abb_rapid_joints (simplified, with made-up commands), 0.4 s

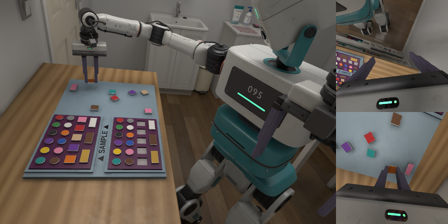R joints 81 79 -69 74 -95 101 -77, 422 -589 61, 0 0 -100, 95 -31 1, 29. L joints 146 51 -105 112 133 -104 62, 320 220 264, 0 0 -100, 0 100 0, 128. Torso joints 302. Base. Camera 690 287 562, -53 -62 -58, -82 55 15
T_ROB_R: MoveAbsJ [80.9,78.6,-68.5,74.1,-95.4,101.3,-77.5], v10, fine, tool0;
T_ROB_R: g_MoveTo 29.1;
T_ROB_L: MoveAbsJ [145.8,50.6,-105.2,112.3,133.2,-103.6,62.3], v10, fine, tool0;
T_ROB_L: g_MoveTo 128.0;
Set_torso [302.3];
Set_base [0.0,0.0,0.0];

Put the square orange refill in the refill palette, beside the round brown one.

T_ROB_R: MoveAbsJ [79.4,78.2,-67.1,91.9,-91.6,102.4,-74.8], v300, fine, tool0;
T_ROB_R: g_MoveTo 21.0;
